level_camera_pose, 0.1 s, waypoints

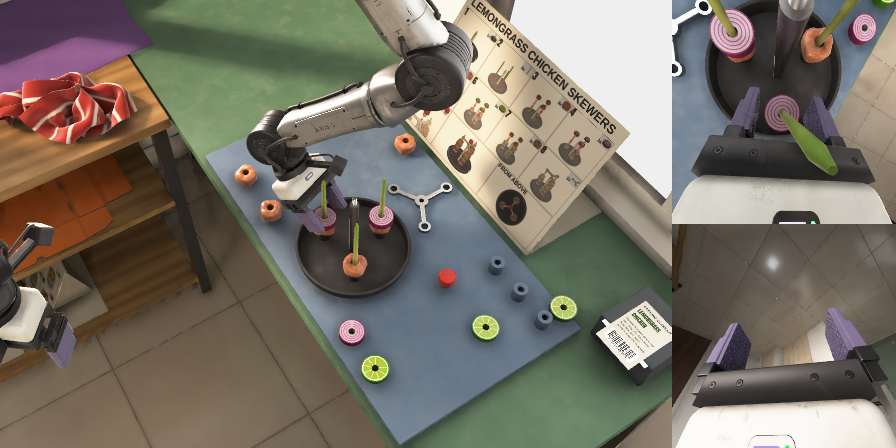R -372 823 371, 0 100 0, 99 0 -13, 94. L -18 1124 761, 51 76 -39, -61 0 -79, 56. Base. Camera 1219, 0 84 55, 100 0 0
R407706343500600500599500487094 L495781440551576461439500421056 B500500500

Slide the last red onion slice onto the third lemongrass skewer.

L495781440550577461439500421056 B500500499
